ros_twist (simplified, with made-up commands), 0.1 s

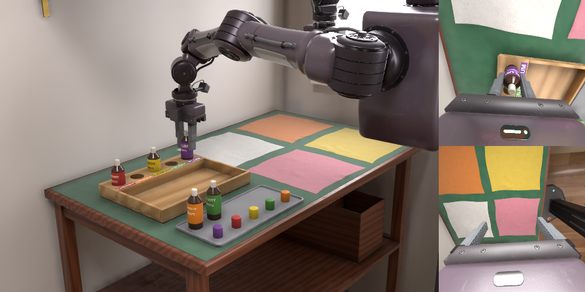R 420 -212 262, 0 0 -100, -100 -1 0, 110. L 653 106 77, 1 0 -100, -100 -1 -1, 33. Base. Camera -446 1172 598, 64 -70 -33, -74 -67 -3

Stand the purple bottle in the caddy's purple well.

right_twist: {linear: {x: 0.000, y: 0.000, z: 0.000}, angular: {x: 0.00, y: 0.00, z: 0.00}}
right_gripper: {position: 0.110}
left_twist: {linear: {x: -0.003, y: 0.003, z: -0.024}, angular: {x: 0.00, y: 0.00, z: 0.00}}
left_gripper: {position: 0.001}
cmd_vel: {linear: {x: 0.000, y: 0.000}, angular: {z: 0.00}}
